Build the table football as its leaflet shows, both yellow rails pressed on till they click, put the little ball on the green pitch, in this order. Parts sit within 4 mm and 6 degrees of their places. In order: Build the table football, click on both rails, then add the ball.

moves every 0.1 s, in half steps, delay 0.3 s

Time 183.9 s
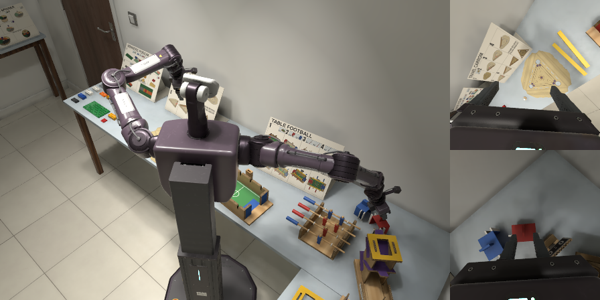C543 R670834497543590508519500402034e594719460 L438758644507591542494542410110e380696564

R515538505
R513530502
R508520501
R506512500502500499500
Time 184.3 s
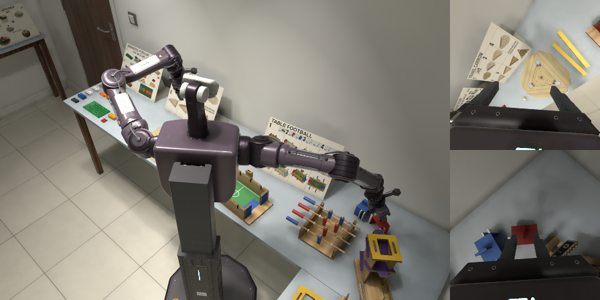C543 R672840498543590508519500402034e597723465 L438758644507591542494542410110e380697564

R502506499
hold
R499498498
R499498498500500500466
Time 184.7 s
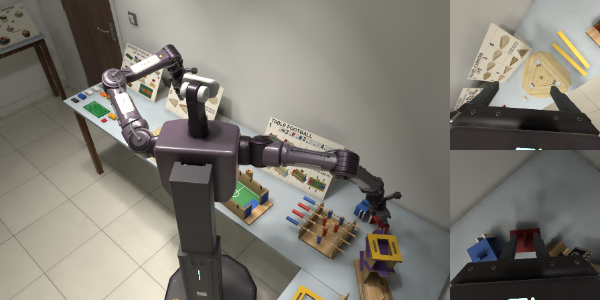C543 R675845499543590508519500402034e599726471 L438758644507591542494542410110e380697564

hold
hold
hold
hold
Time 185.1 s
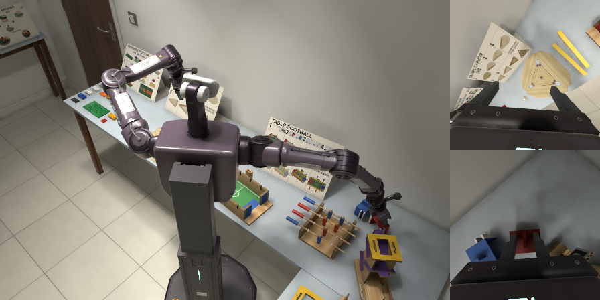C543 R675846499543590509519500402034e599727471 L438758644507591542494542410110e380697564

hold
hold
hold
R499482498
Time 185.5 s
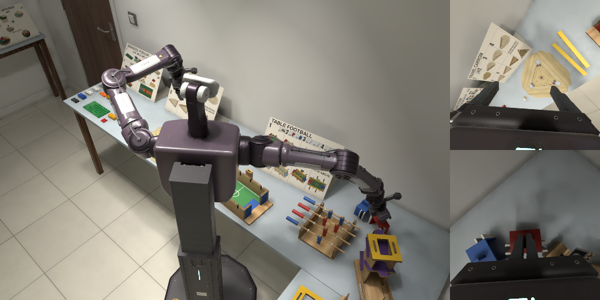C543 R675846499543590509519500402005e599727471 L438758644507591542494542410110e380697564

R499464498
R496436498500490500500
R493412501500478500500
R482402507500474500500e473462444
R468404518501472502500e468464445
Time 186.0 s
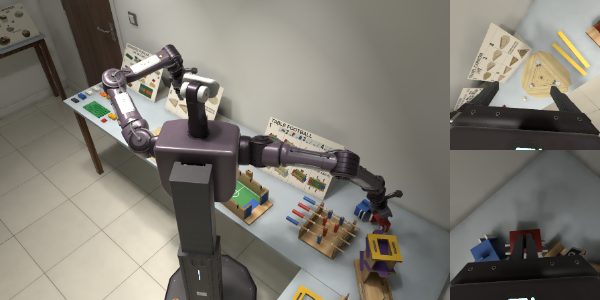C543 R675841499543590509520500402005e598725468 L439758644507591542494542410110e380697564

R444424533501472502500
R423450546500472500500
R411476553500472500500
R405492556500472500500
